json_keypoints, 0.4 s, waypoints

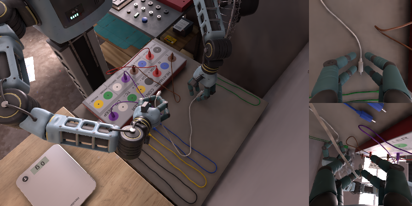R 503 -67 121, -29 82 -50, -90 -42 -15, 44, tips 19 -30 131, 19 30 131, -19 8 126, -19 -8 126. L 573 108 31, -2 -21 -98, -99 12 0, 18, tips 19 17 131, 19 -17 131, -19 -17 131, -19 17 131. Base. Camera 745 -328 751, -34 35 -87, 77 64 -4
{"right": {"points": [538.4, -164.6, 180.7, 531.8, -53.4, 125.8, 474.4, -80.0, 116.1], "thumb": [18.6, -30.3, 131.4], "index": [18.6, 29.9, 131.4], "middle": [-18.6, 8.5, 126.1], "ring": [-18.6, -8.3, 126.3]}, "left": {"points": [576.0, 133.6, 148.3, 554.1, 110.7, 31.0, 591.9, 106.3, 31.0], "thumb": [18.7, 17.0, 131.0], "index": [18.6, -17.3, 131.1], "middle": [-18.6, -16.7, 130.7], "ring": [-18.6, 17.1, 130.7]}, "base": [0.0, 0.0, 0.000]}

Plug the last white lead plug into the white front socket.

{"right": {"points": [538.5, -164.5, 180.6, 531.7, -53.4, 125.7, 474.8, -79.8, 116.1], "thumb": [18.6, -30.1, 131.3], "index": [18.6, 29.5, 131.3], "middle": [-18.6, -8.2, 116.4], "ring": [-18.6, 8.3, 116.6]}, "left": {"points": [576.9, 133.2, 133.5, 554.7, 110.6, 16.2, 592.7, 105.9, 16.1], "thumb": [18.7, 17.6, 131.1], "index": [18.6, -17.2, 131.1], "middle": [-18.6, -17.4, 130.6], "ring": [-18.6, 17.2, 130.6]}}
